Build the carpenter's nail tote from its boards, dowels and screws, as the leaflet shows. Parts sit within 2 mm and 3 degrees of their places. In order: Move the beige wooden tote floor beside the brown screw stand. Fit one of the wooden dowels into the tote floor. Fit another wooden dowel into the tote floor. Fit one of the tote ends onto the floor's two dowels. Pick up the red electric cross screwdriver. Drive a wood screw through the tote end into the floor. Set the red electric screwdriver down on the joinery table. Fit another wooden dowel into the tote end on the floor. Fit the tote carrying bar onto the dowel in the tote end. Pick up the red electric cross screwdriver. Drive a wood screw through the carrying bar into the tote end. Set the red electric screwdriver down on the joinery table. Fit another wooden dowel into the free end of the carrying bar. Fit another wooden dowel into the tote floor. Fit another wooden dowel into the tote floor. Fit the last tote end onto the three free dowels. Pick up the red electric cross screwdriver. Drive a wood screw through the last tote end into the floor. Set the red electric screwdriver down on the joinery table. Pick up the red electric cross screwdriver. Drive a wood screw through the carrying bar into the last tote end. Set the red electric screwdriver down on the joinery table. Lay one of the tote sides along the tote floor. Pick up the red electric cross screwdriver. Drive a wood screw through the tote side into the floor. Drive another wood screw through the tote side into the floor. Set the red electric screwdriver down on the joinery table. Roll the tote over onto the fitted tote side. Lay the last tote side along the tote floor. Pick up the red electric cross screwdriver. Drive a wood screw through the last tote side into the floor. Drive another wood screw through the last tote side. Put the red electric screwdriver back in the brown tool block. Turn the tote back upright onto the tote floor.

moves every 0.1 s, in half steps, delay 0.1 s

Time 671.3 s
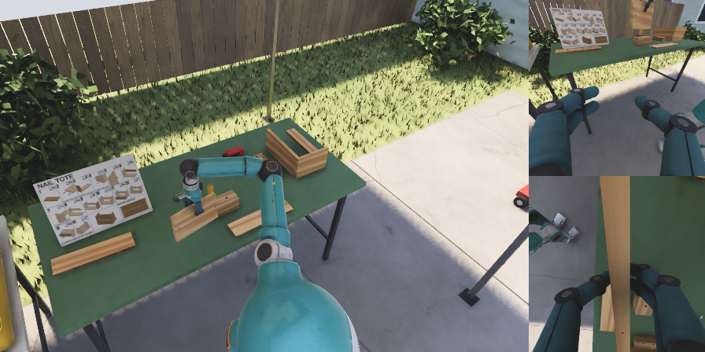C542 R445769492500600500431500572011t500488644i512516646m488516646e519718502 L408811323494527596600504505050t500534646i512467646m488467646e481786241

R587532492
R574562494
R560572494
R543564495t500535477i500468483
R531544497
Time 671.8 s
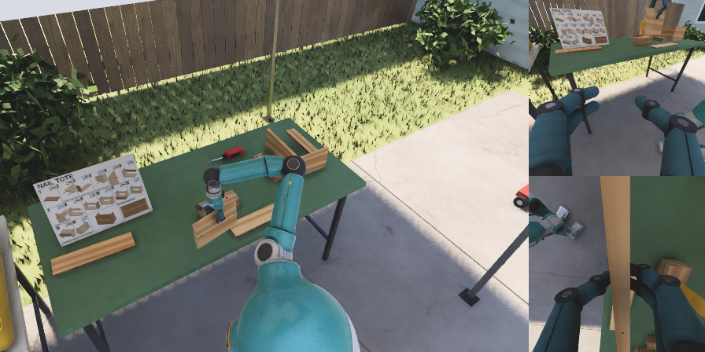C542 R464783491500600499431501572011t500488645i512516646m488516646e536708495 L408811323494527596600504505050t500534646i512467646m488467646e481786241

R514520498
hold
hold
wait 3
B500499499
B499497498
